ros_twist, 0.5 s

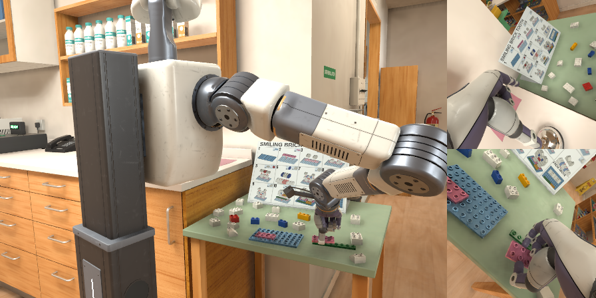R 416 -246 33, 0 0 -100, 91 41 0, 16, tips 17 25 106, 17 67 108, 7 45 66, -10 41 59, -21 41 53. L 440 320 382, 0 0 -100, -91 42 0, 72, tips 15 12 123, 15 -105 124, 7 -44 74, -10 -40 66, -21 -39 60. Base. Camera -473 -663 447, 74 66 -14, 67 -74 -3

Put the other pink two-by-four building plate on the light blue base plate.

right_twist: {linear: {x: -0.014, y: 0.188, z: 0.008}, angular: {x: 0.00, y: -0.01, z: -0.23}}
right_gripper: {position: 0.013}
right_thumb: {thumb_x: 0.000, thumb_y: 0.000, thumb_z: 0.000}
right_index: {index_x: 0.000, index_y: 0.000, index_z: 0.000}
right_middle: {middle_x: 0.000, middle_y: 0.000, middle_z: 0.000}
right_ring: {ring_x: 0.000, ring_y: 0.000, ring_z: 0.000}
right_little: {little_x: 0.000, little_y: 0.000, little_z: 0.000}
left_twist: {linear: {x: 0.000, y: 0.000, z: 0.000}, angular: {x: 0.00, y: 0.00, z: 0.00}}
left_gripper: {position: 0.072}
left_thumb: {thumb_x: 0.000, thumb_y: 0.000, thumb_z: 0.000}
left_index: {index_x: 0.000, index_y: 0.000, index_z: 0.000}
left_middle: {middle_x: 0.000, middle_y: 0.000, middle_z: 0.000}
left_ring: {ring_x: 0.000, ring_y: 0.000, ring_z: 0.000}
left_little: {little_x: 0.000, little_y: 0.000, little_z: 0.000}
cmd_vel: {linear: {x: 0.000, y: 0.000}, angular: {z: 0.000}}
